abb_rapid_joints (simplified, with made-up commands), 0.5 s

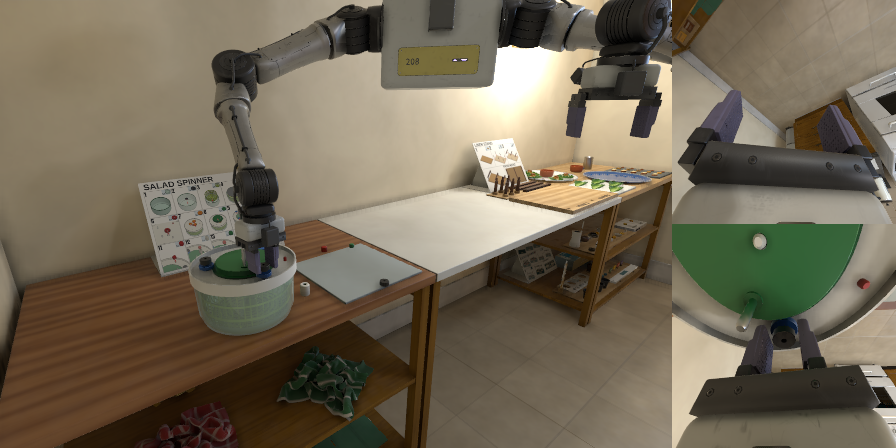R joints 63 48 -110 77 77 -48 -16, 486 -376 161, 0 -1 -100, -81 59 0, 33. L joints 59 56 -64 119 75 -98 58, 445 270 445, 0 0 -100, 0 100 0, 94. Torso joints 631. Base. Camera 1170 -83 498, -93 -17 -32, -18 98 -1
T_ROB_R: MoveAbsJ [63.2,48.1,-109.7,77.3,77.2,-48.5,-16.4], v10, fine, tool0;
T_ROB_R: g_MoveTo 33.3;
T_ROB_L: MoveAbsJ [59.3,55.8,-63.8,118.7,75.3,-97.9,58.0], v10, fine, tool0;
T_ROB_L: g_MoveTo 94.0;
Set_torso [630.6];
Set_base [0.0,0.0,0.0];

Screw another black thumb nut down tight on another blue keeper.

T_ROB_R: MoveAbsJ [65.6,47.4,-114.1,77.0,79.7,-46.2,-78.9], v40, fine, tool0;
T_ROB_L: MoveAbsJ [59.2,55.8,-63.8,118.8,75.2,-97.9,58.0], v10, fine, tool0;
Set_torso [631.5];
Set_base [-0.1,0.2,0.0];
